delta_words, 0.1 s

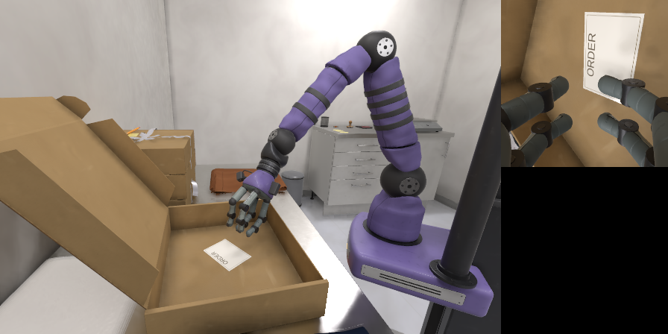R -19 317 518, -43 76 -49, 50 65 57, 23, tips 19 -20 147, 18 19 147, -18 19 147, -18 -19 147. Camera 398, 1 30 95, 100 -2 0

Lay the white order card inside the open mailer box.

R right 3 up 47 away 16 tipnear 1 ccw 1 tipleft 1 open 30t500483500i500518500m500518500r500482500
